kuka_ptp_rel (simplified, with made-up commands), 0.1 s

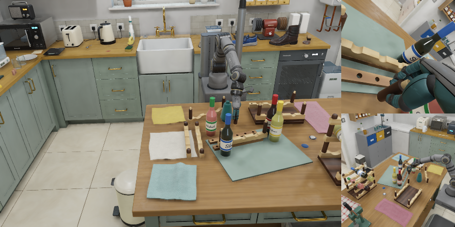R joints 3 28 11 92 -39 31 52, 602 19 107, 1 0 -100, 95 -32 1, 13, tips 13 27 104, 21 53 105, 5 52 104. Torso joints 580. Base. Camera 1899 -311 908, -86 -2 -51, 0 100 -4

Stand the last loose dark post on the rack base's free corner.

PTP_REL {A1 -2.68, A2 -3.45, A3 -0.54, A4 4.36, A5 -1.43, A6 0.81, A7 4.56}
GRIP(0.1)
